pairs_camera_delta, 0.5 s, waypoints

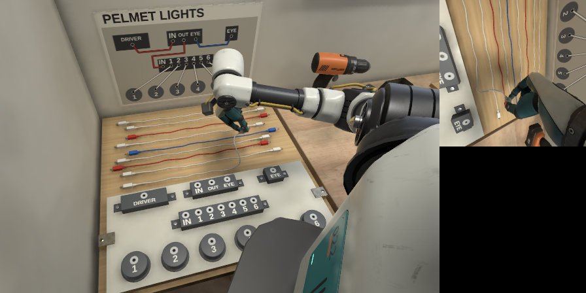R 65 -53 811, 60 62 50, -61 -5 79, 1, tips 15 34 124, 16 58 126, 6 44 66, -10 41 60, -22 40 54. Base. Camera 677, 4 -67 -74

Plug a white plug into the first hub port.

position x=-42 y=+40 z=-31 rotation rx=-18.0 ry=-12.9 rz=-2.1 grip=-1 thumb thumb_x=+1 thumb_y=+6 thumb_z=-2 index index_x=+1 index_y=-6 index_z=-2 middle middle_x=+0 middle_y=+0 middle_z=-1 ring ring_x=+0 ring_y=+1 ring_z=-2 little little_x=+0 little_y=+0 little_z=-1 | base forward=+0 left=+0 turn_left=+0.0
